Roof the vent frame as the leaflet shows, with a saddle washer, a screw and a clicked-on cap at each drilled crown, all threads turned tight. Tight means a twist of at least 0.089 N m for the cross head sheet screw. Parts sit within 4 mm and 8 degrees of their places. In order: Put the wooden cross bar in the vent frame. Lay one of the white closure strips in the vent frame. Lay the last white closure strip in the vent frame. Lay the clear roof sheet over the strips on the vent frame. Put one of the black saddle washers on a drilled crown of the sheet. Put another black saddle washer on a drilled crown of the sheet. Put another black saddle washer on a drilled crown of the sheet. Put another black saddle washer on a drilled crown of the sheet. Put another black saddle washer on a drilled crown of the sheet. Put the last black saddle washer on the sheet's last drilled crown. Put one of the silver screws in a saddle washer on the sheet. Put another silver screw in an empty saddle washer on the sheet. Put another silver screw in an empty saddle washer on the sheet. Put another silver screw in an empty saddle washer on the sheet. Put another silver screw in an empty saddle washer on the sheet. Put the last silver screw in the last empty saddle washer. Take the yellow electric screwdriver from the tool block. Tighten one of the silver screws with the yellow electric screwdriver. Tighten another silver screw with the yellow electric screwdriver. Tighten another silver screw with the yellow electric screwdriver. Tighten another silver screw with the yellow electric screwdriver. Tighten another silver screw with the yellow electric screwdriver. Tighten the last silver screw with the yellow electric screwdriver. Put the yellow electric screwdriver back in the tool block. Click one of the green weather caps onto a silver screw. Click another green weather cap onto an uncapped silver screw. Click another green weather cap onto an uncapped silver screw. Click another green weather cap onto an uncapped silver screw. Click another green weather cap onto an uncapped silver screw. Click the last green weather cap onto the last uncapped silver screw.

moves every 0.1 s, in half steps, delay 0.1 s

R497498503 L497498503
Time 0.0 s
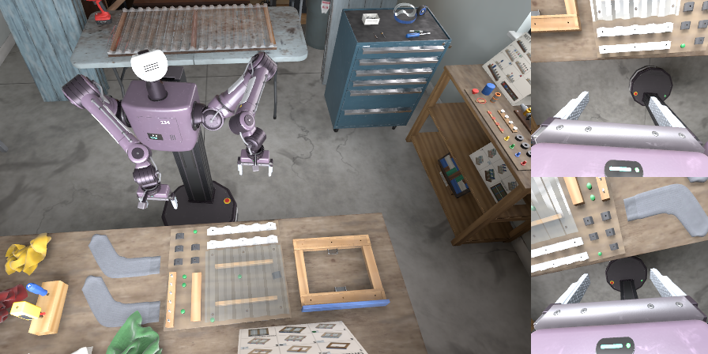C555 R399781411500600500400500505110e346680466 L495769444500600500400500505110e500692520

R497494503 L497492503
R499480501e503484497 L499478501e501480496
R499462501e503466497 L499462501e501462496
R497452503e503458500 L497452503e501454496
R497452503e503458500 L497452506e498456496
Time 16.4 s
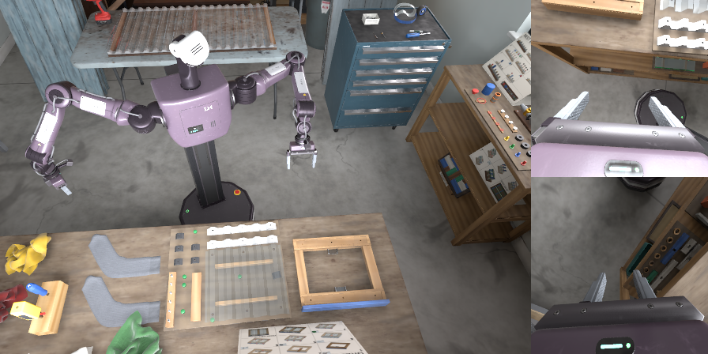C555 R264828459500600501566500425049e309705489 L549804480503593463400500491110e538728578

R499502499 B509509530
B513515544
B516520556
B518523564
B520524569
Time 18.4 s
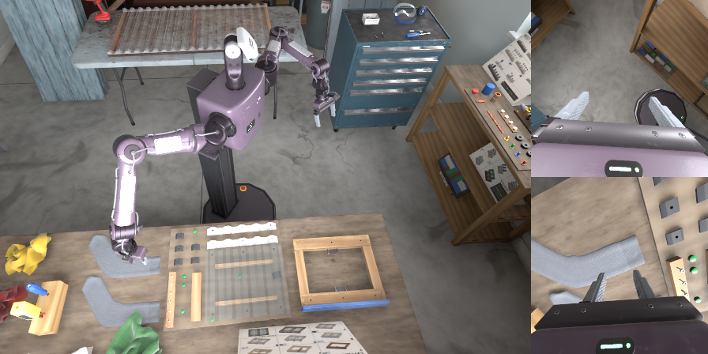C555 R378828368500600501598500482049e394705420 L588803561526593473428500431110e519728632

B526512568
B524511561
B520509552
B515506539
B510504525
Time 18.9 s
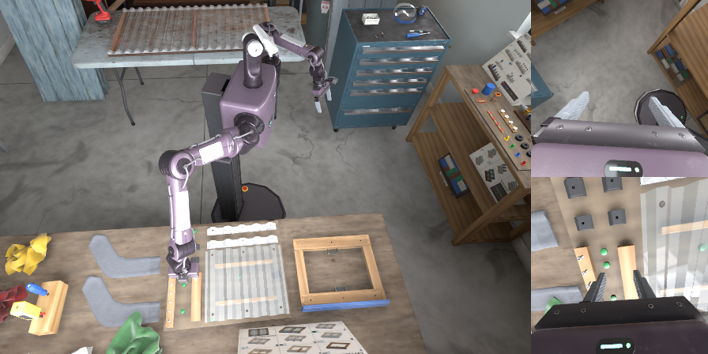C555 R431828352500600501600500507049e434705406 L589803590532593480447500415110e504728642

hold
hold
hold
hold
hold
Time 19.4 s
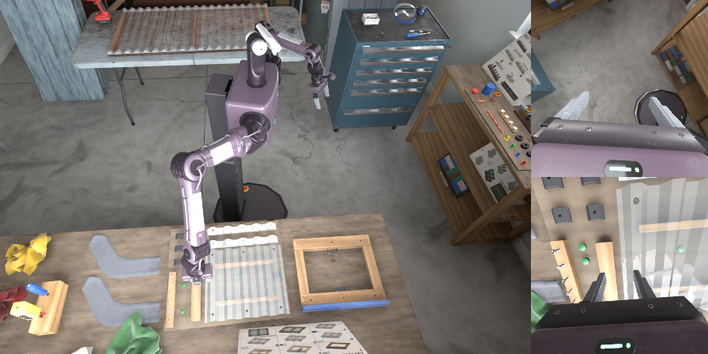C555 R440828350500600501599500511049e442705405 L587803595533593482450500413110e501728643

hold
hold
hold
hold
R493500490
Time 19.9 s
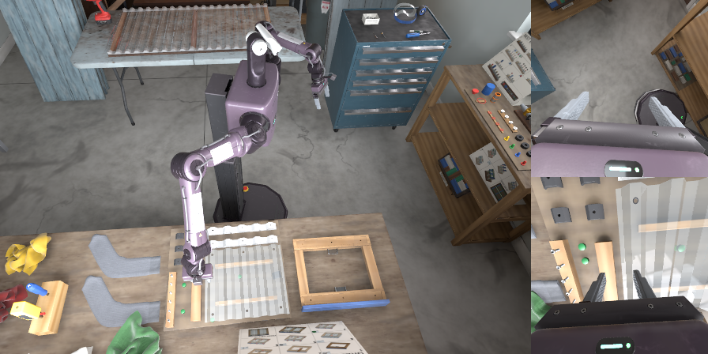C555 R441828350500600501599500511049e442705405 L588803595532593482450500413110e502728643

R485502478
R476512461
R470526453499502499500
R476536461
R484540477
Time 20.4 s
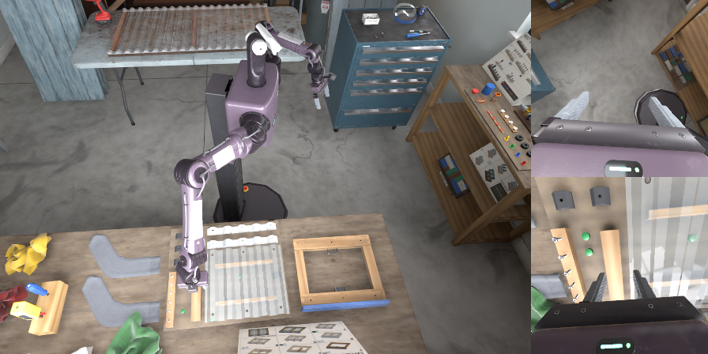C555 R436831343500600501599500510049e445711400 L588803595532593482450500413110e502728643

R493536490
R497528497
R499514501
hold
R500500503
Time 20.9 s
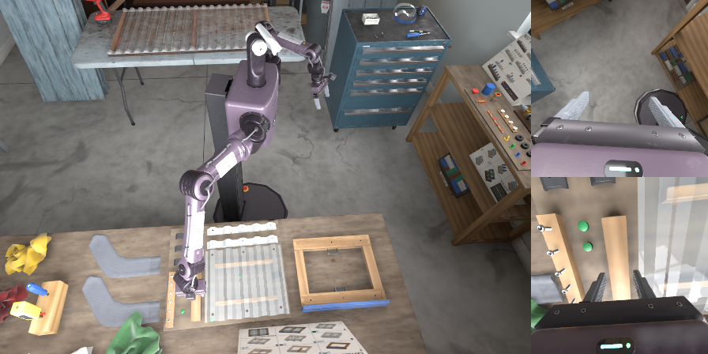C555 R434840339501600500599499510049e447719396 L588803595532593482450500413110e502728643

hold
hold
R497504503499498501500
R497510503
R497514503
R497514500
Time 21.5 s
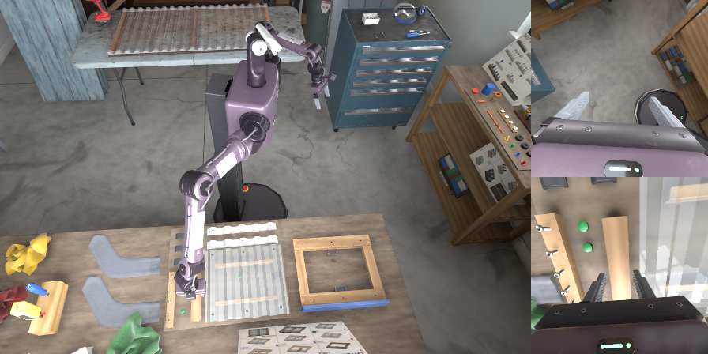C555 R434841339500600500599500511049e447720396 L588803595533593482450500413110e502728643

R499512501
R499510501
hold
hold
hold
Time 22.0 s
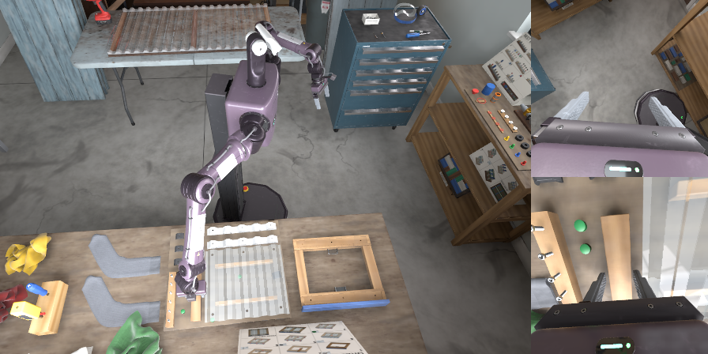C555 R434845339500600500599500511049e448722396 L588803595533593482450500413110e502728643

R500500503500500500460
R500500503500500500460
R499498501500500500460
hold
R499498501500500500460
hold
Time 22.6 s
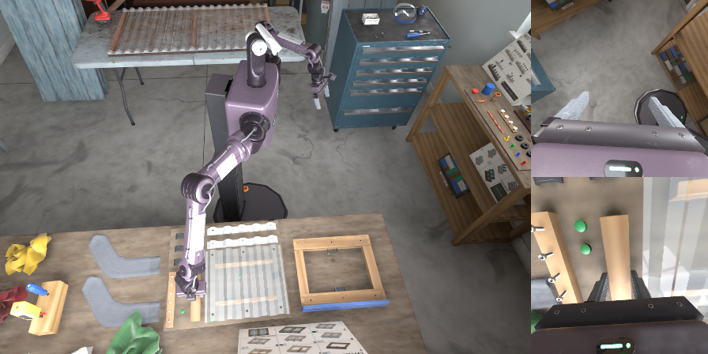C555 R433845339500600500599500511039e448722396 L588803595533593482450500413110e502728643

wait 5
R499486501
R499470501
R500448503
R506434503
R531434507e491450519
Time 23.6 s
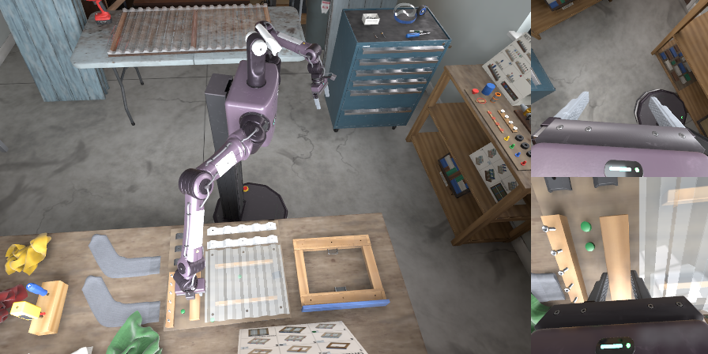C555 R434837339500600500599501511039e447717397 L588803595533593482450500413110e502728643

R563446515e492456517
R588468519
R601490520
R607498520
R606500522500502500500
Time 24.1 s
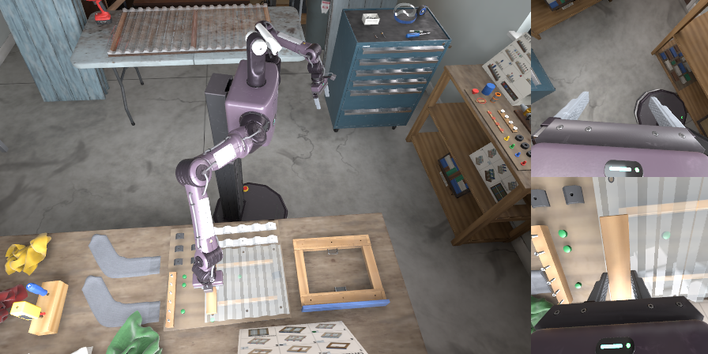C555 R455828343500600500599501511039e446707400 L588803595533593482450500413110e502728643

R604500523e512506490
R606498524e514516485
R607498523
R606498522
R606500522
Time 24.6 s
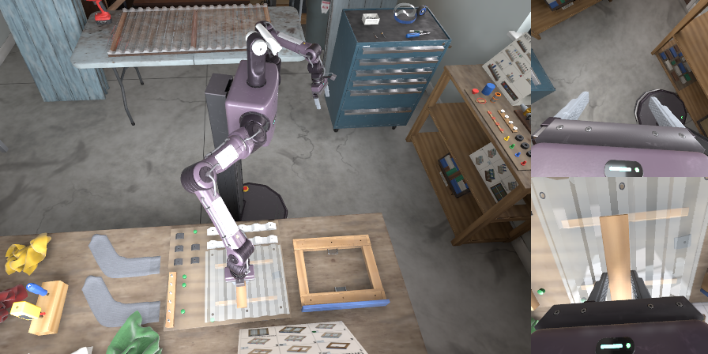C555 R487828350499600500599501510039e452709395 L588803595532593482450500413110e502728643

R606500522
R604498523
R604498523501502499500e541538473
R604498523e543542474
R606498522
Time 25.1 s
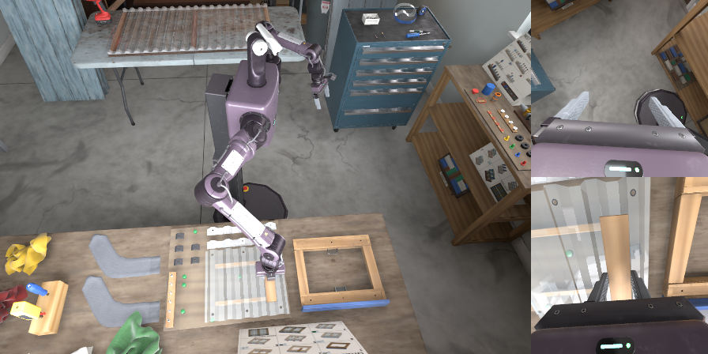C555 R513828355500600500600500509039e460716390 L588803595532593482450500413110e502728643

R606498522
R606498522
R604498523
R604498523
R604498523
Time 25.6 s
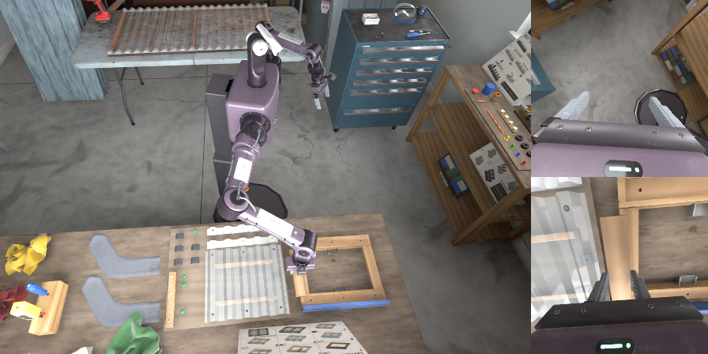C555 R543828361500600501600500509039e477727383 L588803595532593482450500413110e501728643

R604498523
R606498522497502500500
R606498522
R601500523500500500500e601524520
R594502522
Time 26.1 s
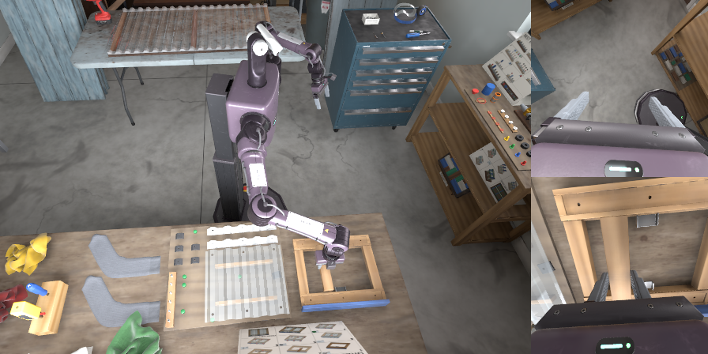C555 R575828367499600500600501508039e507739385 L588803595532593482450500413110e501728643

R571516514
R543532510
R520534505
R504530501
R499516499
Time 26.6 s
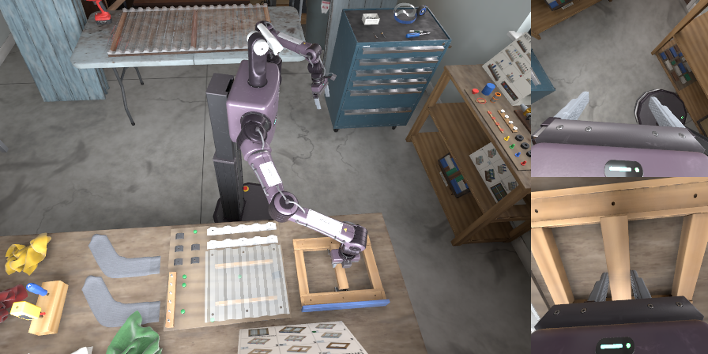C555 R587835370499600500600501509039e520743390 L588803595532593482450500413110e501728643

hold
R499498501
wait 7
R496498502
hold
hold
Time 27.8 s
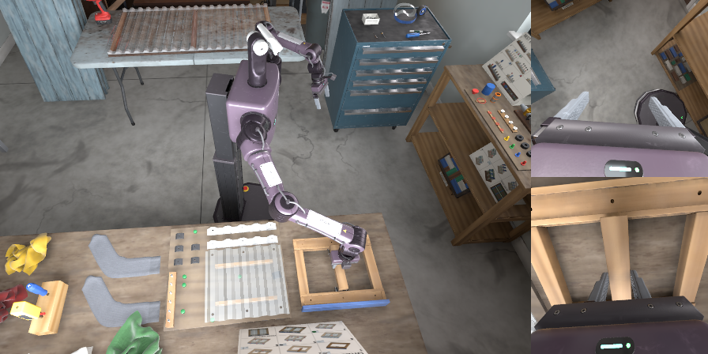C555 R587836370499600500600501509039e520744391 L588803595532593482450500413110e501728643

hold
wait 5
R497502500504502501500
R497508500507502501500
R499512501506502500500
R497512500
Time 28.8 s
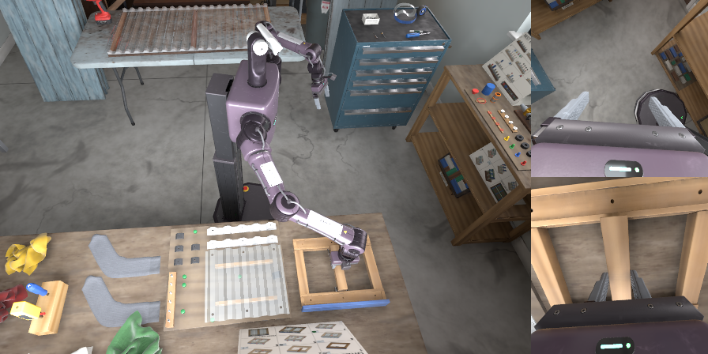C555 R586838370499600503600501508039e522745392 L588803595532593482450500413110e501728643

R499506499
R500500497
R500498497497498500500
R499500499
R499502499496500499500
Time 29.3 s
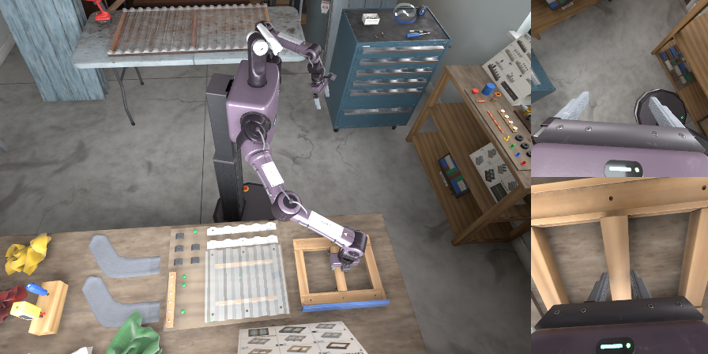C555 R587839369499600503600501507039e523746392 L588803595532593482450500413110e501728643

R497504500494500497500
R496506499496500499500
R497508500
R497510500
R497512500
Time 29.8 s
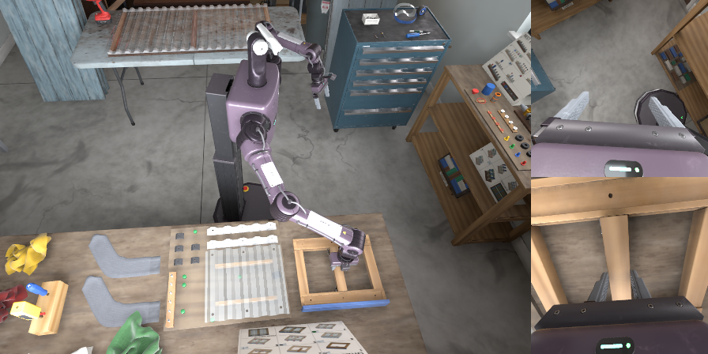C555 R587841369500600500600500508039e522746392 L588803595532593482450500413110e501728643

R497514500
R497518500
R500514500
R500508500
R500510500
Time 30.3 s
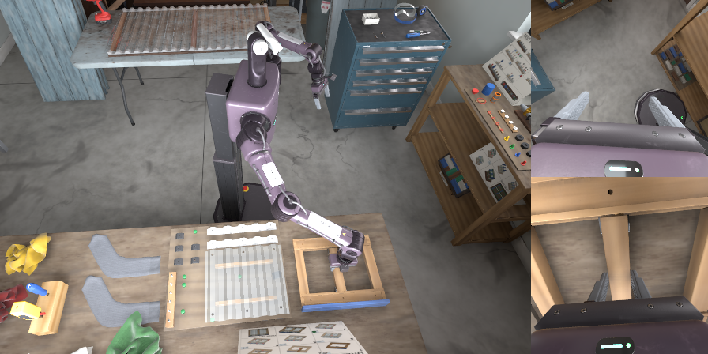C555 R586844369499600500600501508039e523747393 L588803595532593482450500413110e501728643

hold
hold
R500510500500500500510
R500510500500500500509
hold
hold
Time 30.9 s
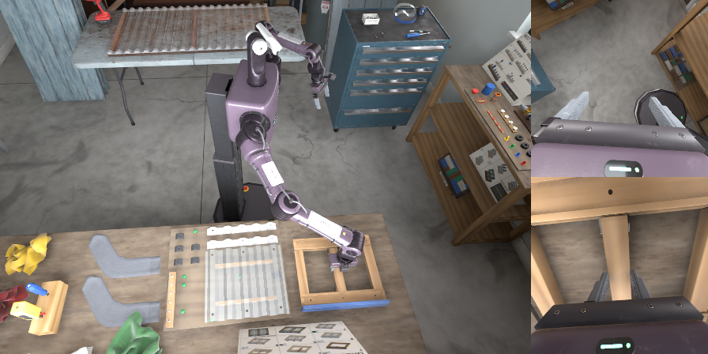C555 R586844369499600500600501508039e523748393 L588803595532593481450500413110e501728643

hold
hold
hold
hold
hold
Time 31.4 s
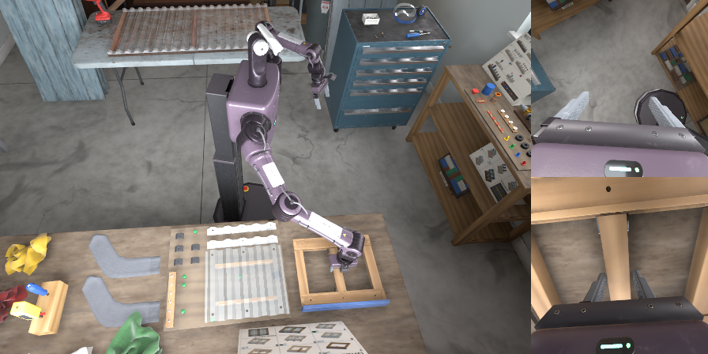C555 R587845369499600500600501508048e523748393 L588803595532593482450500413110e501728643

hold
hold
R499486501
R496470502
R496454502
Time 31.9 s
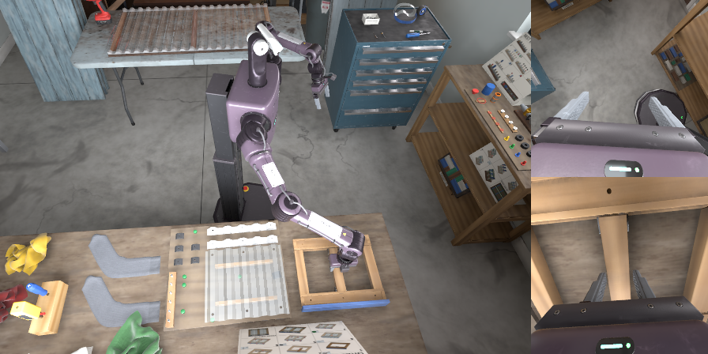C555 R587843369499600500600501508048e523748393 L588803595532593482450500413110e501728643

R492442500500502500496
R469440501500506500500
R441446502500510500500
R415468503500514500500
R401488504501518499500
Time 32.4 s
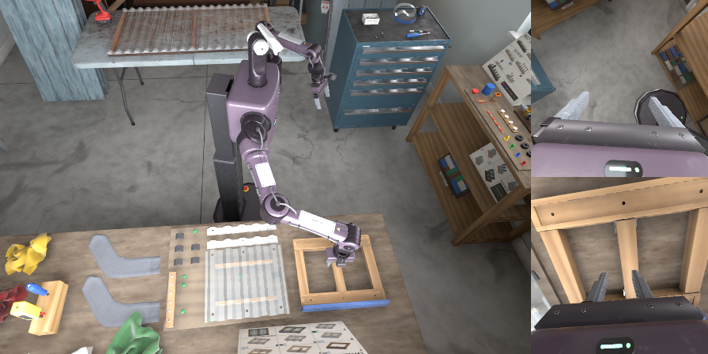C555 R578829369500600499600500502044e512741387 L588803595532593482450500413110e501728643

R395498504503520500500
R395498504501518501500
R395498504500518500500
R395498504500518500500
R394498505500518500500
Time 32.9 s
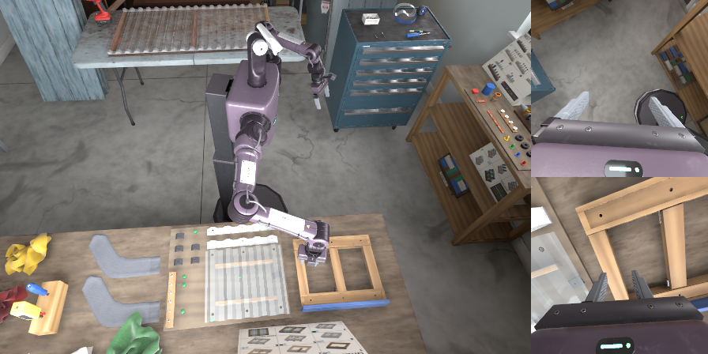C555 R550829370500600499599500484044e486732383 L588803595532593482450500413110e501728643

R395498504500520500500e423450516
R395498504501520499500e429458521
R398496504501518499500e432456527
R404496504500516500500
R414498505501514501500
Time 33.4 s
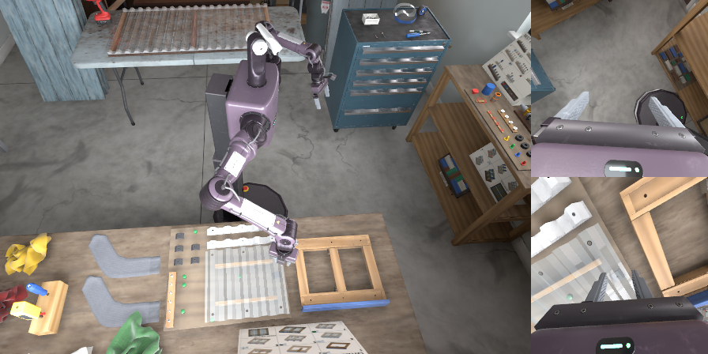C555 R521828371500600499594500467044e464718388 L588803595532593482450500413110e501728643

R439498504501512501500
R463500501500508500500
R483500501
R492498500
hold
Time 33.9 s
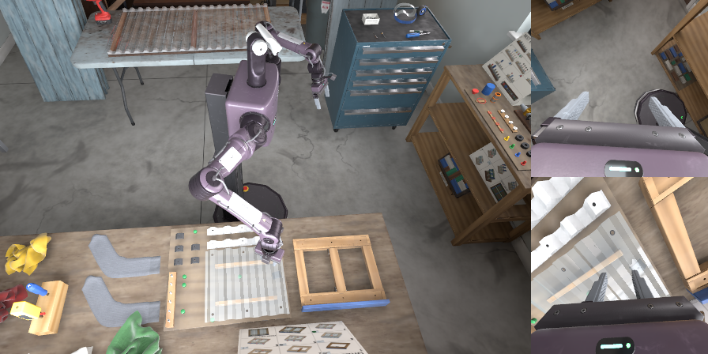C555 R510828371500600500592500460044e456711393 L588803595532593482450500413110e502728643

hold
B501500499
B507502491
B519505477
B532508462
B542510451
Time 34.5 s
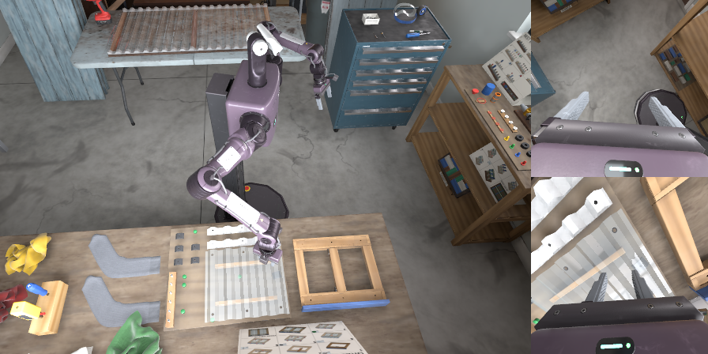C555 R507828371500600500590500457044e456711394 L593803592533593481448500415110e509728643

B548511444
B549511442
B546510446
B538508454
B527506467
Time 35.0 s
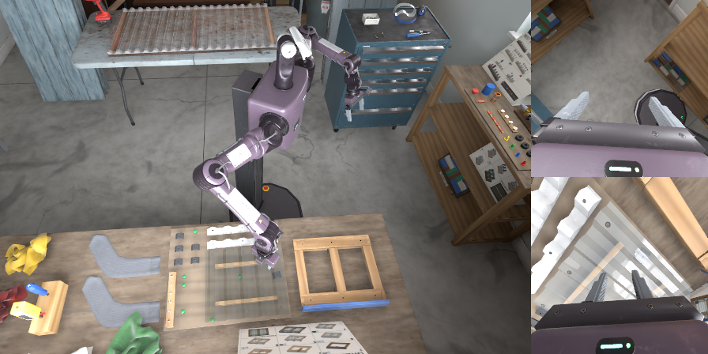C555 R505828368499600500579500438044e458711403 L637804565526593474430500428110e568728632

B514503483
B507503490
B513509482
B526516465
B538522449
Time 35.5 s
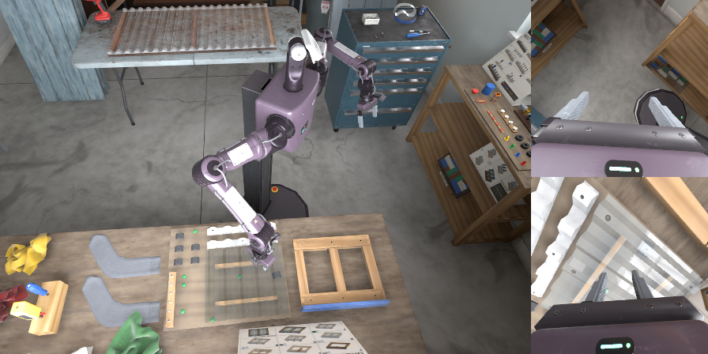C555 R500828369500600500574500433044e458711406 L645802556526593472425501433110e580728629

B546526440
B549527438
B545525443
B537521452
B525514466
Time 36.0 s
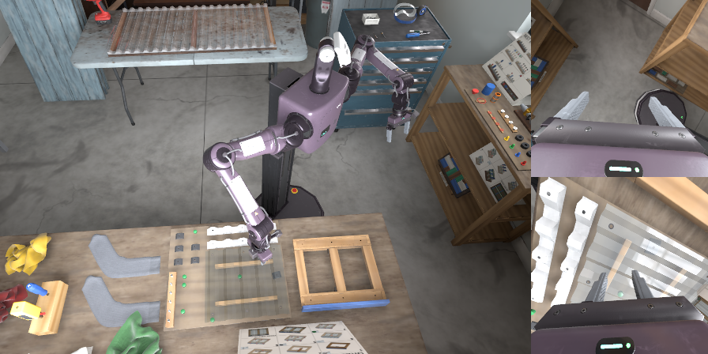C555 R500828375499600500558500419044e464711421 L682804527518593468413500451110e631728613

B512506483
B506506489
B511514479
B522526461
B532535447
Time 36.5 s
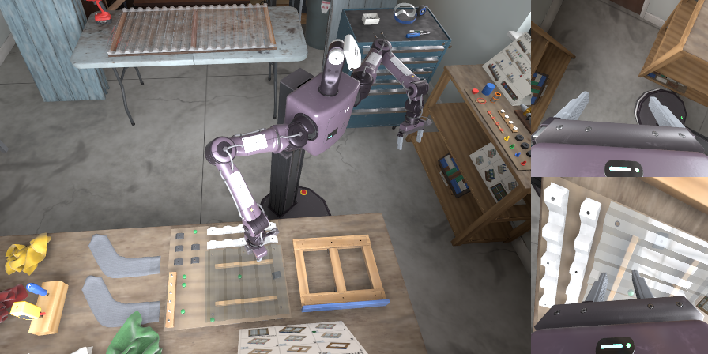C555 R495828379501600500550500414044e466711428 L690802514516593466409501459110e650728604

B537540439
B537540439
B534536444
B527529455
B516518471
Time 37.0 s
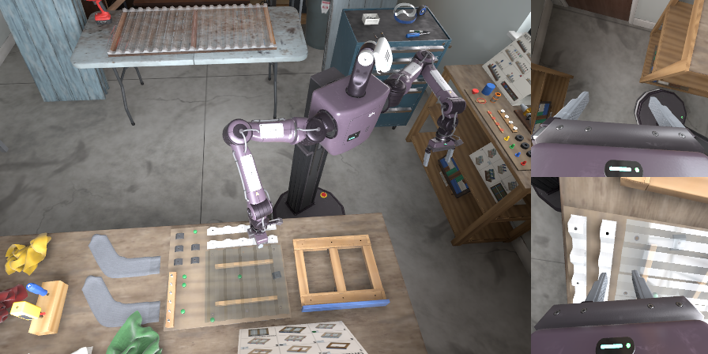C555 R499827395499600500531500405044e478711449 L718804485507593464402499480110e696728581

B506506488
hold
hold
hold
hold
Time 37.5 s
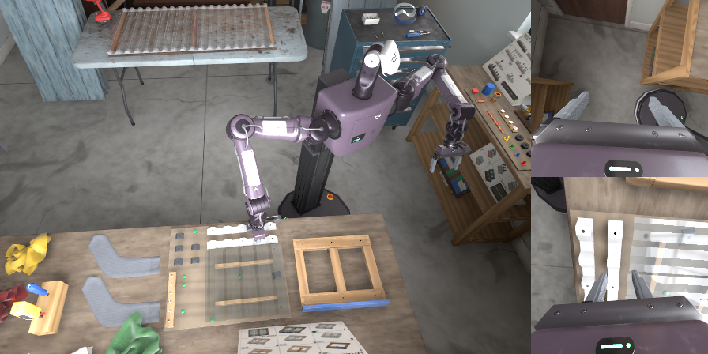C555 R496828399500600500526500403044e481711454 L720803477506593463401501485110e705728575

hold
hold
hold
hold
hold
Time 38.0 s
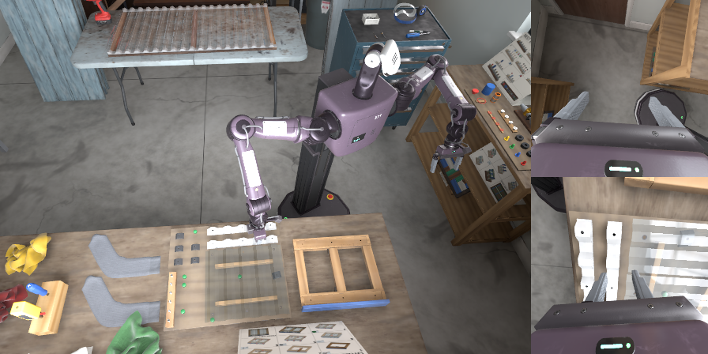C555 R497828399500600500526500403044e481711454 L721803477506593463401500485110e705728575

R493500507500502500500
R485500516500504500500
R470500532500506500500
R456502547500510500500
R446504559500514500500
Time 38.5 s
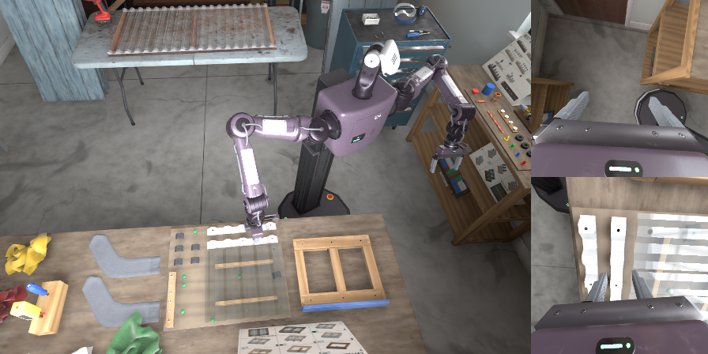C555 R492828403500600500522500402044e481708458 L721803477506593463401500485110e705728575

R443506562499514499500
R450516551499512499500e501490531
R462526538500510500500e498504514
R477534525
R486538515
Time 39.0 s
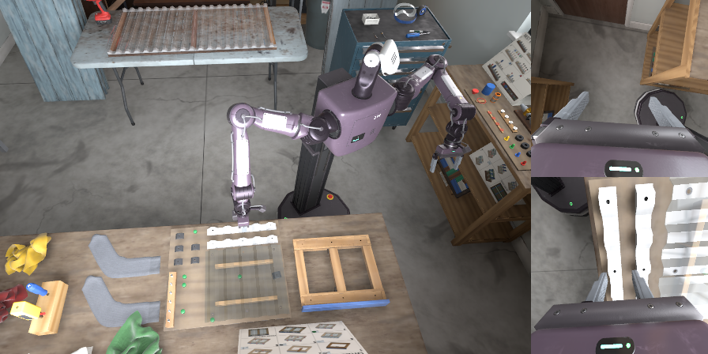C555 R480832416500600500511500401044e481706464 L721803477506593463401500485110e705728574

R493534507
R497524503
R500512503
hold
hold
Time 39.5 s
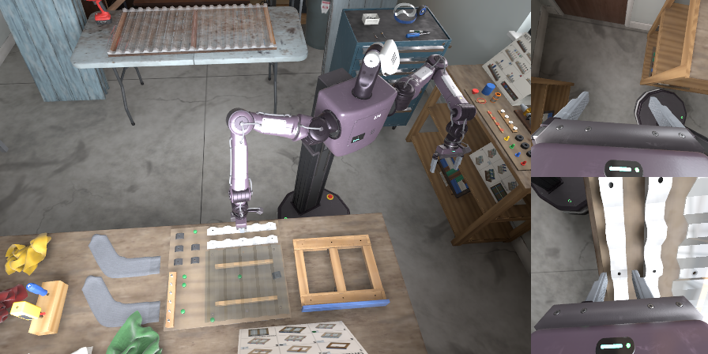C555 R478840418500600500511500401044e480709461 L721803477506593463401500485110e705728574

hold
hold
hold
R501500501
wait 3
R499504501500502500500
R497510503
R497514503
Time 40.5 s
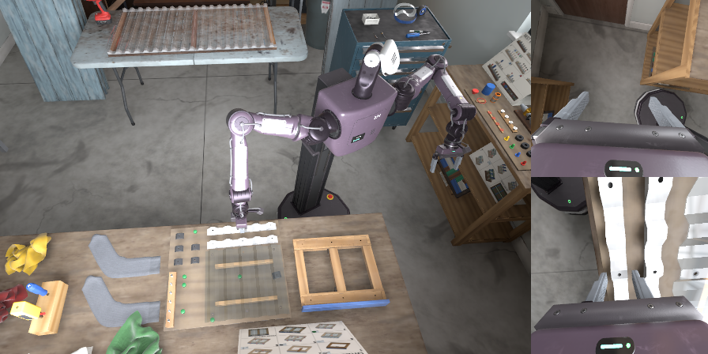C555 R479841418500600500510500401044e480709460 L721803477506593463401500485110e705728574

R497514500
R499512499
R500512503
R500506503
hold
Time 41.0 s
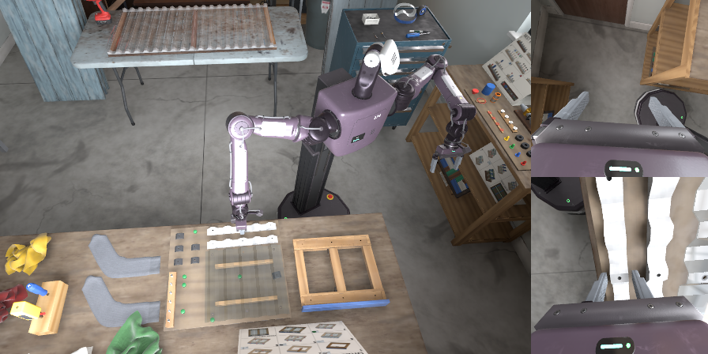C555 R478845418500600500510500401044e480711458 L721803477506593463401500485110e705728574

R499498501497500500460
R499498501497500500460
R500498503500500500460
hold
hold
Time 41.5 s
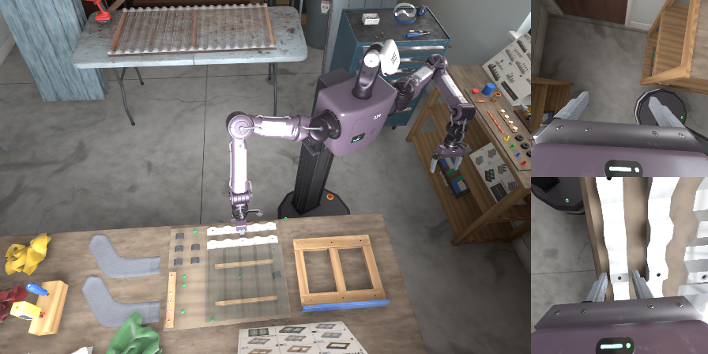C555 R478845418500600500510500401037e480711458 L721803477506593463401500485110e705728574

R500500500500500500468
hold
hold
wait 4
R499488501
R499472501
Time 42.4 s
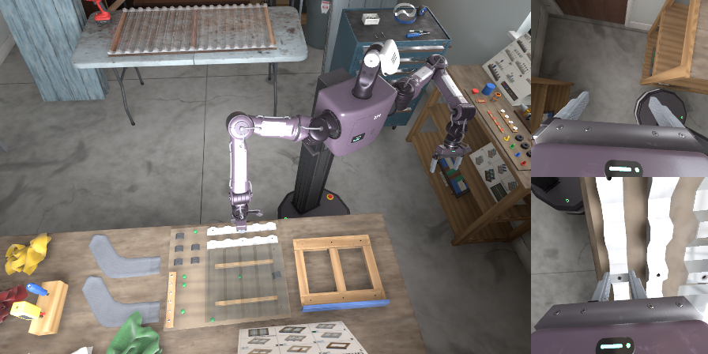C555 R478844418500600500510500401031e480711458 L721803477506593463401500485110e705728574

R500450503
R507436504e506470541
R531436502e506474541
R561446496
R586468493
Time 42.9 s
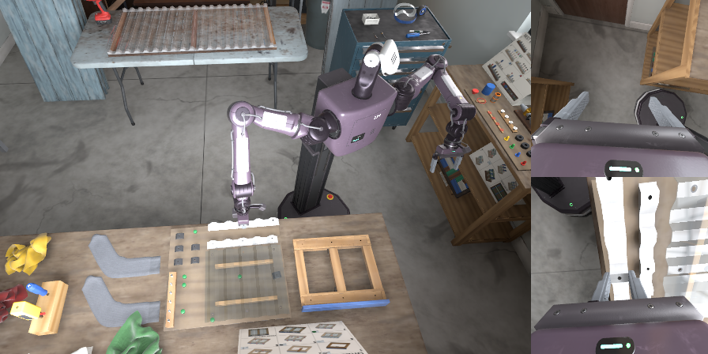C555 R483830417500600499510499400031e481705466 L721803477506593463401500485110e705728574

R599490491500502500500
R606500489
R606500489
R606500492
R606500492e497542445
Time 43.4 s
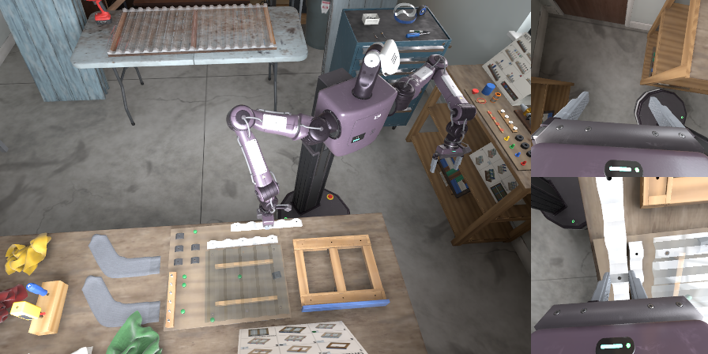C555 R510828415500600499509500400031e481706462 L721803477506593463401500485110e705728574

R606498492e499550439
R606498492
R606500492501502499500
R606500492
R606500492
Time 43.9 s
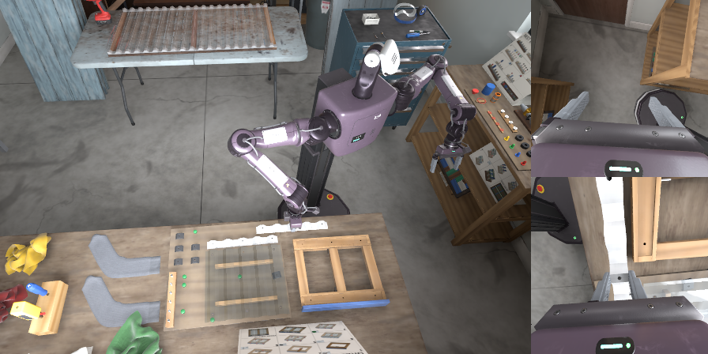C555 R540828412500600500508500400031e482719443 L721803477506593463401500485110e705728574

R606498492
R604498490
R604498490
R604500490
R600502492500502500500e592536422
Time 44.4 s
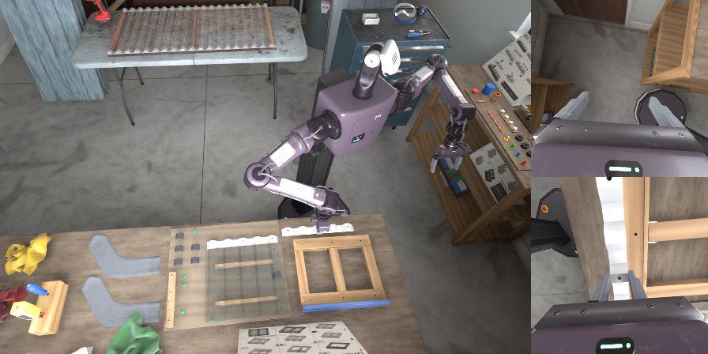C555 R569827409500600500508500400031e497737418 L721803477506593463401500485110e705728575

R578514496e585512437
R554526495e565500457
R525532499499500499500e537498477
R507528501e519502491
R499516501
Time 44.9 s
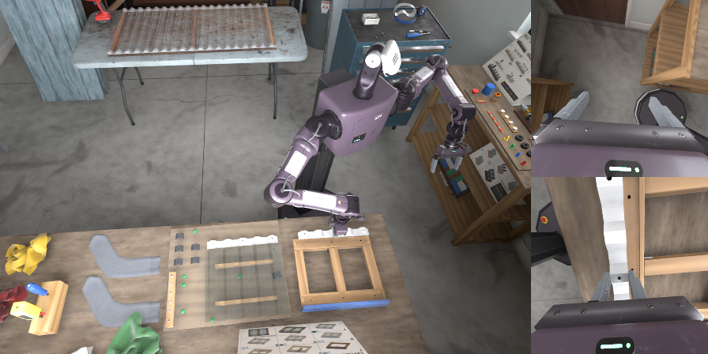C555 R585833408500600500507500400031e516742404 L722803477506593463401500485110e705728575

hold
hold
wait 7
R497500500
hold
hold
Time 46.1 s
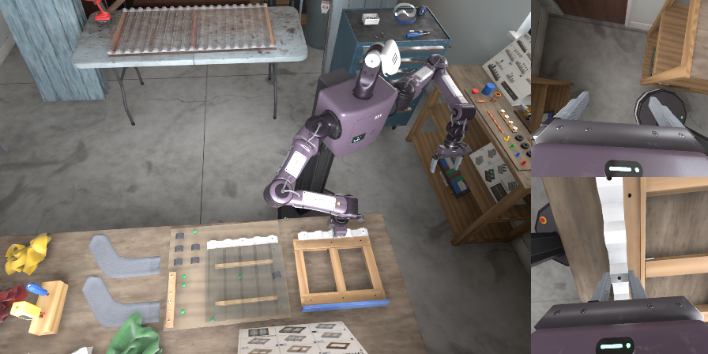C555 R585835407500600500507500400031e516742404 L721803477506593463401500485110e705728575

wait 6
R497500489491500497500
R495500479481500496500
R493502472476500497500
R493504472474500495500
R495508482483500495500
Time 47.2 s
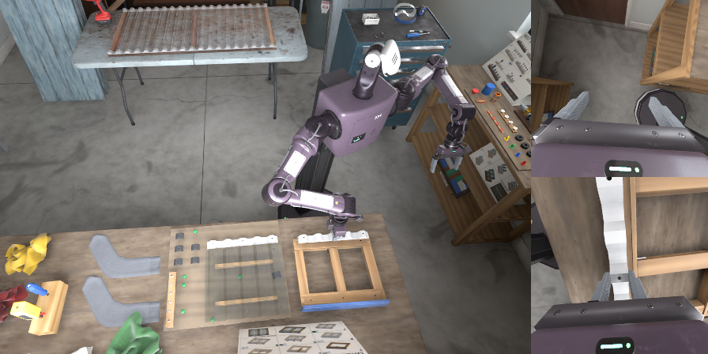C555 R585835403502599488507488401031e514742405 L721803477506593463401500485110e705728575

R497510492
R497508497
R494504500
R494502500
R494502500
